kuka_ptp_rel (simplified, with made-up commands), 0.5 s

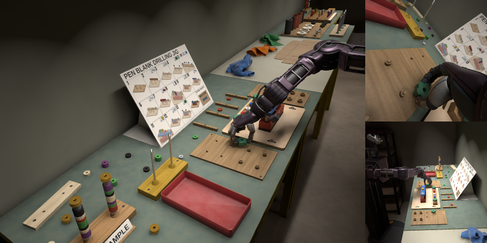R joints 91 -1 -107 88 57 -51 65, 474 196 20, 0 0 -100, 75 67 0, 31, tips 13 16 104, 20 58 105, 5 61 106, -9 36 47, -18 35 43. Torso joints 630. Base. Camera -35 866 588, 67 -54 -51, -65 -76 -5

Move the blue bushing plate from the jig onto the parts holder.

PTP_REL {A1 5.39, A2 8.11, A3 4.69, A4 9.16, A5 3.76, A6 -6.90, A7 1.73}
GRIP(51.0)
SET_thumb({thumb_x -0.1, thumb_y -7.8, thumb_z 0.1})
SET_index({index_x 0.0, index_y 9.1, index_z 0.0})
SET_middle({middle_x 0.0, middle_y 8.6, middle_z 0.1})
SET_ring({ring_x 0.2, ring_y -2.3, ring_z 7.0})
SET_little({little_x 0.5, little_y -2.6, little_z 6.3})
SET_torso({t1 1.1})
